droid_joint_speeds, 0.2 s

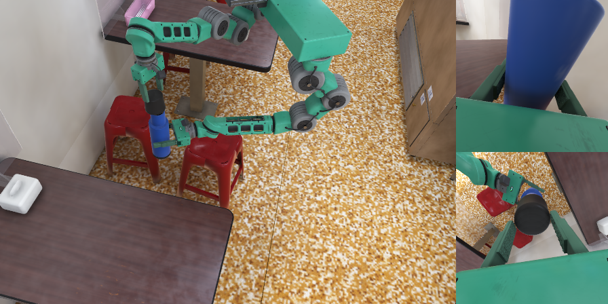R joints -31 68 44 4 119 157 -159, 534 118 382, -5 8 -100, 81 59 0, 66. L joints -17 -55 75 66 69 17 103, 554 124 157, 100 -5 0, -5 -100 0, 74. Torso joints 225. Base. Camera 696 1105 1319, -27 -56 -79, -93 35 8

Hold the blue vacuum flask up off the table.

[-0.04, -0.18, 0.14, 0.04, 0.00, 0.00, 0.04, 0.46, 0.00, 0.00, 0.00, 0.00, 0.00, 0.00, 0.00, 0.38, 0.000, 0.000, 0.000, 0.00]
